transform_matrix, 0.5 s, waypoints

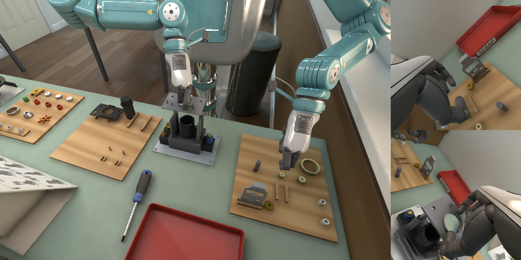R 367 30 201, 0 0 -100, 93 36 0, 25, tips 16 19 107, 17 74 108, 6 44 64. L 444 321 141, 0 0 -100, -100 0 0, 15, tips 18 -26 106, 17 -68 107, 6 -43 74. Base. Camera 781 182 567, -65 -18 -74, -28 96 1
right matrix: -0.361 0.933 -0.004 0.367 0.933 0.361 0.000 0.030 0.002 -0.004 -1.000 0.201; gripper: 0.025; thumb: 0.016 0.019 0.107; index: 0.017 0.074 0.108; middle: 0.006 0.044 0.064
left matrix: -0.004 -1.000 -0.001 0.444 -1.000 0.004 0.000 0.321 0.000 0.001 -1.000 0.141; gripper: 0.015; thumb: 0.018 -0.026 0.106; index: 0.017 -0.068 0.107; middle: 0.006 -0.043 0.074
base: 0.000 0.000 0.000

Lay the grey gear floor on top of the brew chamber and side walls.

right matrix: -0.337 0.941 0.003 0.366 0.941 0.337 0.007 0.034 0.005 0.006 -1.000 0.197; gripper: 0.010; thumb: 0.017 0.027 0.105; index: 0.018 0.066 0.105
left matrix: -0.004 -1.000 0.000 0.444 -1.000 0.004 0.000 0.321 0.000 0.000 -1.000 0.142; index: 0.017 -0.067 0.107; middle: 0.006 -0.044 0.075
